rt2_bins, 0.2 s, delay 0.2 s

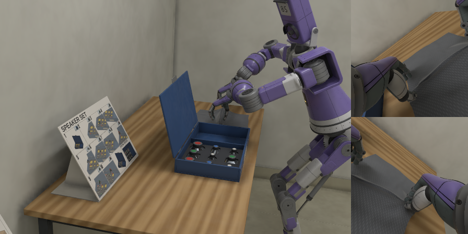R 423 -315 63, 0 0 -100, 98 -19 0, 0, tips 15 36 125, 20 50 125, 4 52 126, -12 47 121. L 460 -118 47, 0 0 -100, -98 19 0, 42, tips 15 -18 124, 21 -76 125, 4 -75 126, -12 -76 122. Base. Camera 648 2037 771, 2 -95 -32, -100 -4 4

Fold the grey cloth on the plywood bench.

0 128 128 128 128 128 128 255 128 128 128 128 128 128 128 128 128 128 128 128 128 128 120 128 128 128 143 128 128 128 128 128 128 128 128 128 128 128 128 128 128 128
